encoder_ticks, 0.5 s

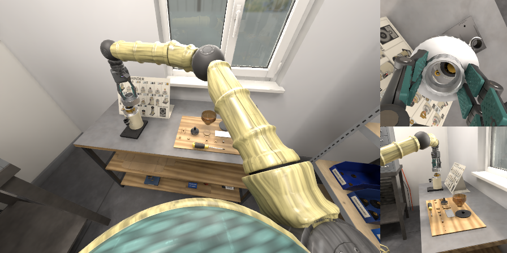R joints 108 2 75 59 -68 -88 -142, 879 161 270, -1 -1 -100, -28 96 -1, 54. Torso joints 614. Camera 129 -21 665, 69 -18 -70, -26 -97 0
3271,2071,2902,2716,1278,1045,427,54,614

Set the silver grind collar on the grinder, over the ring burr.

3244,2044,2907,2692,1253,1059,281,48,613
